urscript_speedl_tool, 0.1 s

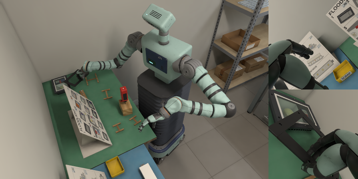R -474 1082 1199, -6 100 5, -86 -8 50, 15, tips 13 26 104, 18 53 105, 4 54 106. L 32 933 621, -40 89 -21, 78 45 43, 81, tips 13 10 103, 18 -89 104, 3 -89 105. Base. Camera 1165, -3 71 70, 100 4 0

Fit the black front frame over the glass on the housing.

speedl(in_tool([0.035, 0.078, -0.006, 0.10, 0.00, -0.74]), a=5) # right
rq_move(253) # right
set_thumb([0.000, 0.000, 0.000]) # right
set_index([0.000, 0.000, 0.000]) # right
set_middle([0.000, 0.000, 0.000]) # right
speedl(in_tool([0.004, -0.001, -0.001, 0.00, 0.00, 0.00]), a=5) # left
rq_move(0) # left
set_thumb([0.000, 0.000, 0.000]) # left
set_index([0.000, 0.000, 0.000]) # left
set_middle([0.000, 0.000, 0.000]) # left
set_base([0.000, 0.000, 0.00])
